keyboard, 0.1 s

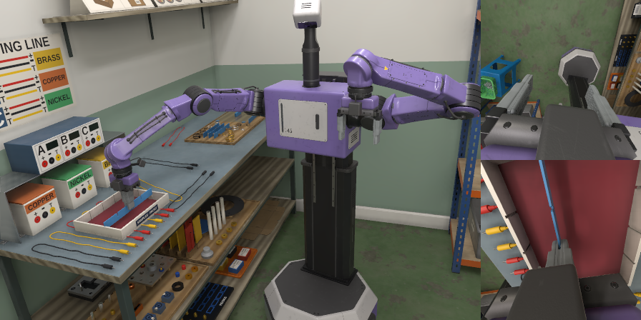R -456 663 1299, 0 100 0, -91 0 41, 2. L 318 412 1139, 0 100 0, -82 0 57, 94. Base. Camera 714, -3 37 93, 100 8 0

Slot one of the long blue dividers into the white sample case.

R> f5 x2
